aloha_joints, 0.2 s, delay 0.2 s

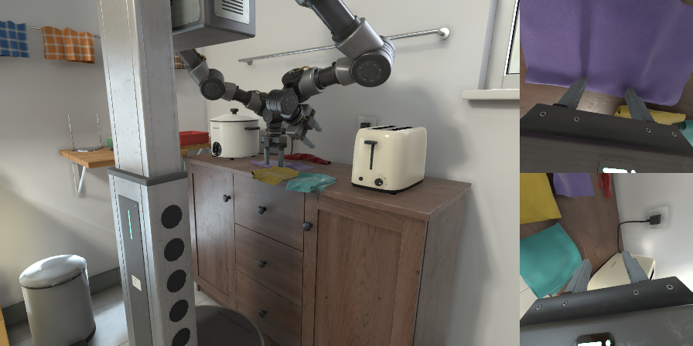R joints 44 31 -101 120 -70 -107 83, 404 -201 958, 81 -8 -58, 57 -5 82, 56. L joints 39 -1 -49 45 -63 -58 95, 502 55 818, 0 0 -100, -9 -100 0, 70. Torso joints 943. Base. Camera -528 -755 1080, 74 64 -23, 65 -76 -1
[0.687, -0.017, -0.847, 0.791, -1.102, -1.020, 1.666, 0.64, 0.767, 0.537, -1.767, 2.092, -1.213, -1.861, 1.449, 0.51, 0.943, 0.000, 0.000, 0.000]

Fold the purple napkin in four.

[0.685, -0.018, -0.855, 0.781, -1.082, -1.011, 1.650, 0.64, 0.767, 0.537, -1.767, 2.092, -1.213, -1.861, 1.449, 0.51, 0.943, 0.000, 0.000, 0.000]
